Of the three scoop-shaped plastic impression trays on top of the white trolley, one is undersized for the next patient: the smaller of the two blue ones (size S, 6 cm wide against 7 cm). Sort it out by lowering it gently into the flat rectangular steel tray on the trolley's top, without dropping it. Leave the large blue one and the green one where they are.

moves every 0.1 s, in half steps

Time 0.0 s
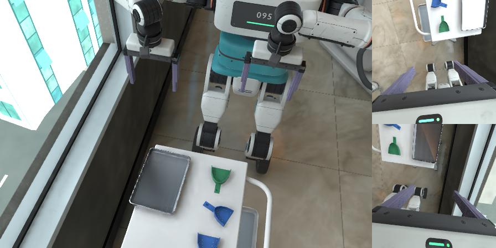C553 R476696435500600500403500523128e437641498 L562689421500600500403500523128e636634416

R500500500500500500461
R510506485497498500500
R525514463494494500500
R539524439492492500500
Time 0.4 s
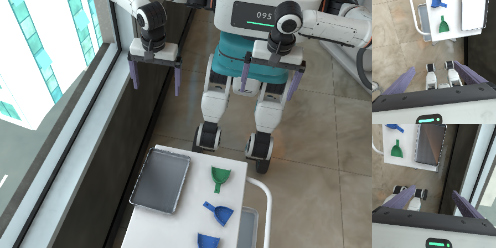C553 R478697431500600498402500521122e438640495 L562689421500600500403500523128e636634416

R549530424489490500500
R554532417487488501500
R555534416486488499500e532494435
R557534417486490499500e533496439
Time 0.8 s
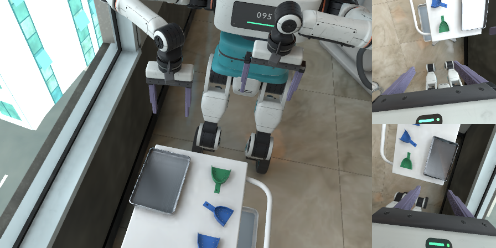C553 R491706412500599489401502512089e444639481 L562689421500600500403500523128e636634416

R554536417486490499500e535502440
R555536416486488499500
R554538417486488499500
R554538417486488499500
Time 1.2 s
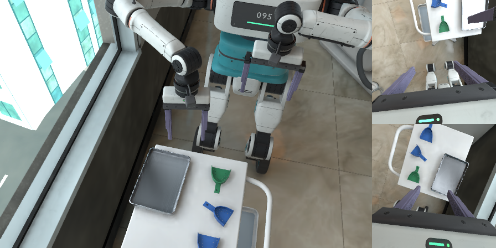C553 R503714393502598480400502503089e453640466 L562689421500600500403500523128e636634416

R554538417486488499500
R555540419486490499500
R554544420486490499500
R552546418486488499500
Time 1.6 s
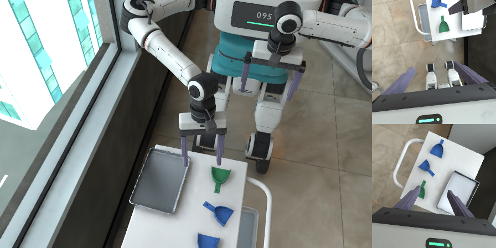C553 R515723376504596472400502494089e464646454 L562689421500600500403500523128e636634416

R551548420484488501500
R549552424483488499500
R548556425485488498500
R542558434486488499500
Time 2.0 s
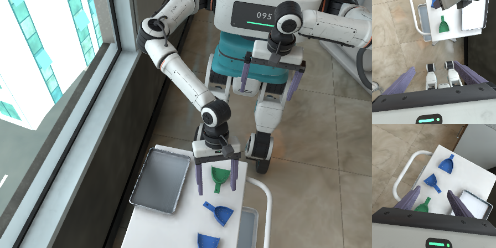C553 R525733361507593464401502486089e477656445 L562689421500600500403500523128e636634416

R537560443487490501500
R527554459487492501500
R517546471489492500500
R506530483
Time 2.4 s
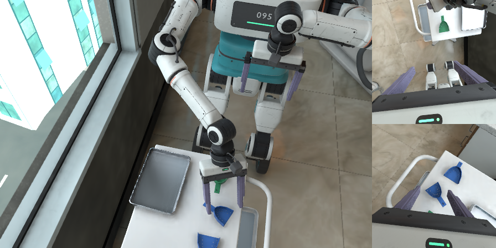C553 R532746351510590457402500478089e485665441 L562689421500600500403500523128e636634416

R502514493497498500500
hold
hold
R499502501
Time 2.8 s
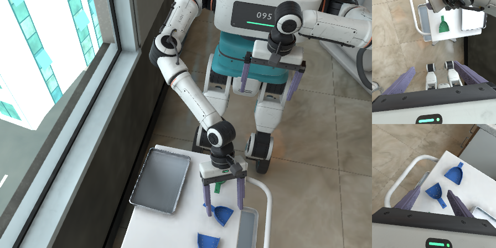C553 R532747351510589456402500478089e486666441 L562689421500600500403500523128e636634416

R499514499
R500528497
R501528499
R499518499
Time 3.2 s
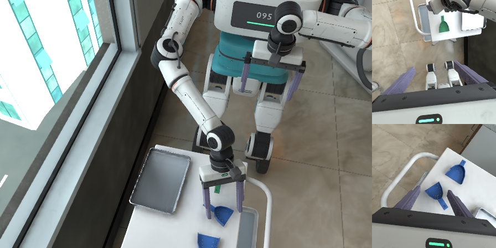C553 R532752351510589456402500478089e487669441 L562689421500600500403500523128e636634416

R500510500
hold
hold
hold
R500498500499500501472
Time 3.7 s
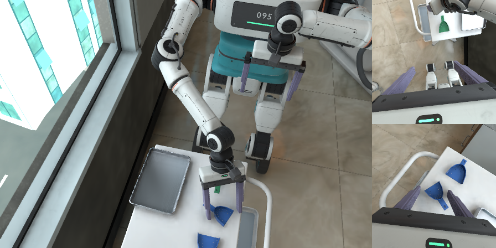C553 R532753351510589456402500478089e487670441 L562689421500600500403500523128e636634416

hold
hold
hold
hold
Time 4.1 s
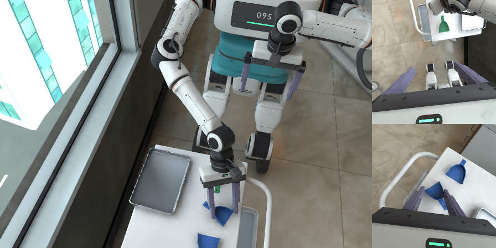C553 R532753351510589455402499478063e487669441 L562689421500600500403500523128e636634416

hold
R500500500501500499497
hold
R500500500500500500500
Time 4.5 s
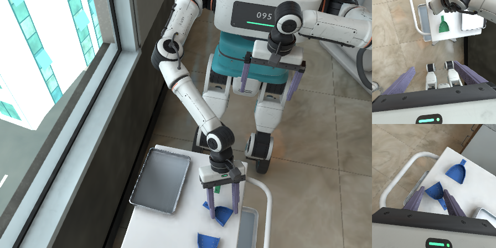C553 R532753351510589456402500478063e487670441 L562689421500600500403500523128e636634416

hold
hold
R499474501500502500500e496474501
R494448503500504500500e486460502
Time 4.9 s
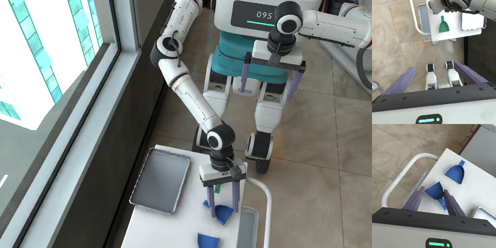C553 R532748351510589455402500479063e487667441 L562689421500600500403500523128e636633416

R470440512500512500500
R443450523500520500500
R421460530500524500500
R408482539501528499500
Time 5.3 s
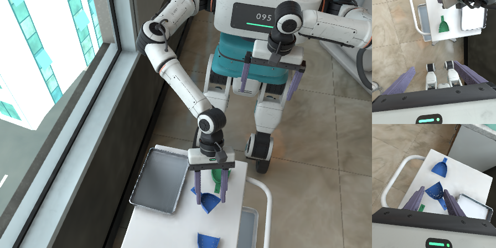C553 R518739356503589454400500494063e477658445 L562689421500600500403500523128e636635416

R401496540501528499500
R399502542501526501500
R399506542501526501500
R404510540500524500500
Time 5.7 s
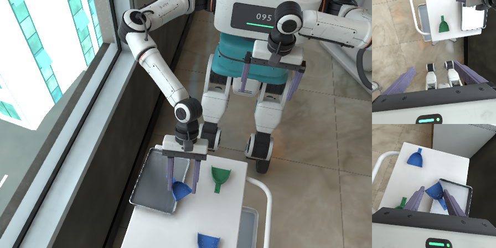C553 R496739365493589454401500515063e463655454 L562689421500600500403500523128e636635416

R409516538500522500500
R421520533501520501500
R441524525501516501500
R461526517500512500500e485504514
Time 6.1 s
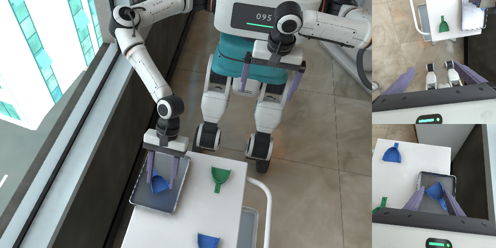C553 R481744372487589456404500528063e454656461 L562689421500600500403500523128e636635416

R481518509
hold
hold
hold
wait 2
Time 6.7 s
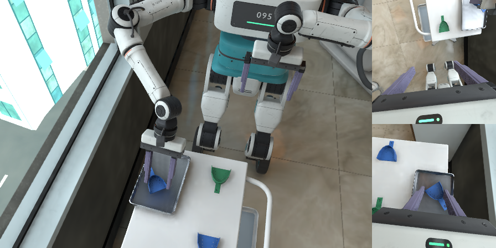C553 R479746373486589456404500530063e453657462 L562689421500600500403500523128e636634416

hold
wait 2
R500510500503500500500
R500522500
R500526500
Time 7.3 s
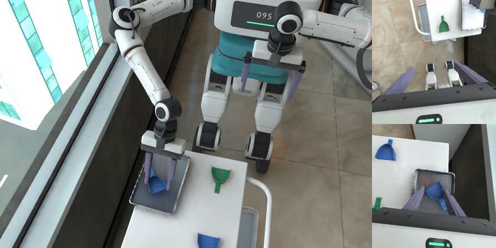C553 R479747373486589457404500530063e454658461 L562689421500600500403500523128e636634416

R500520500
R500514500
R500510500
R500506500
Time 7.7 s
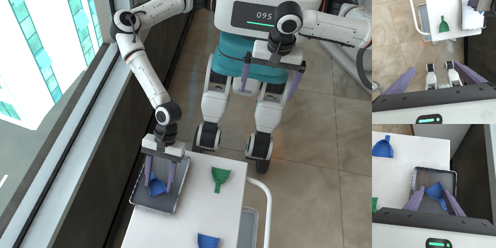C553 R479751373486589457404500530063e454659461 L562689421500600500403500523128e636634416

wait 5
R499502501
hold
hold
R500502500
R500502500500500500520
hold
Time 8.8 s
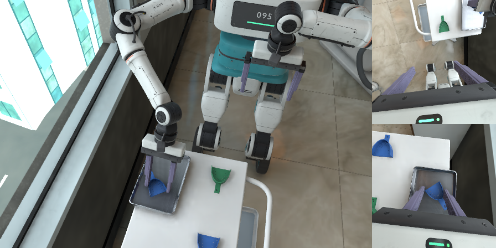C553 R479752373486589457404499530063e454660461 L562689421500600500403500523128e636634416

hold
hold
hold
hold
R500494500
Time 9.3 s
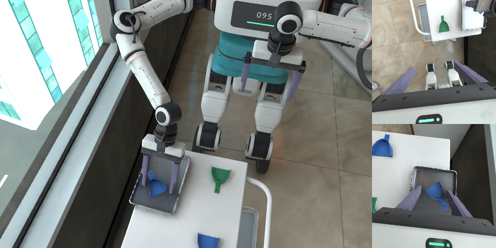C553 R479752373486589457404499529083e454660461 L562689421500600500403500523128e636634416

R501466501
R501434504
R504412513
R503402521
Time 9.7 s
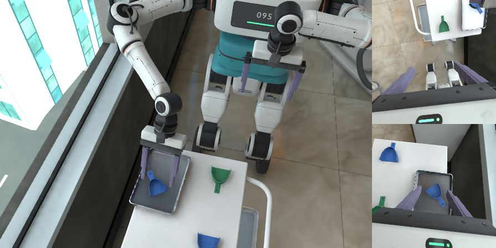C553 R480739374486589457404500529083e452654464 L562689421500600500403500523128e636634416

R506408530
R507424531e488460528
R503456521e494474517
Re500492503
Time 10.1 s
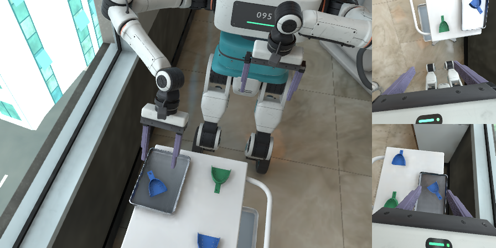C553 R481723380486589457404500529083e449646470 L562689421500600500403500523128e636634416

hold
hold
hold
hold
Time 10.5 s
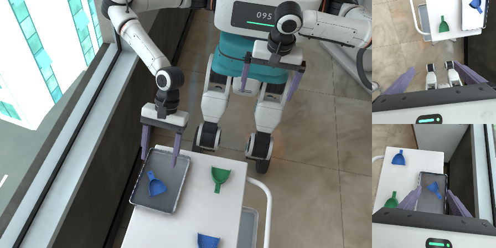C553 R481723380486589457404499529083e449646470 L562689421500600500403500523128e636634416

hold
hold
hold
hold
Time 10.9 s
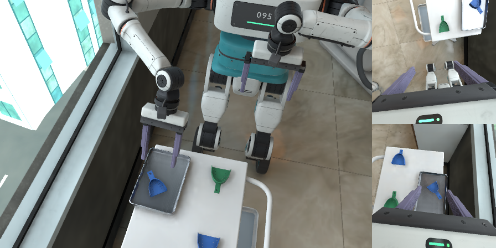C553 R481723380486589457404499530083e449646470 L562689421500600500403500523128e636634416

hold
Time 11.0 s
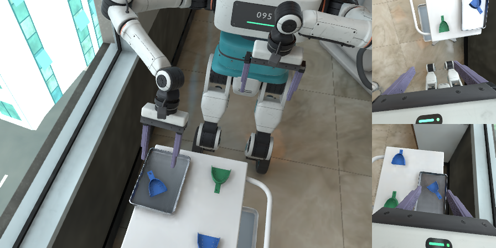C553 R481723380486589457404499530083e449646470 L562689421500600500403500523128e636634416

hold
hold
hold
hold
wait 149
done
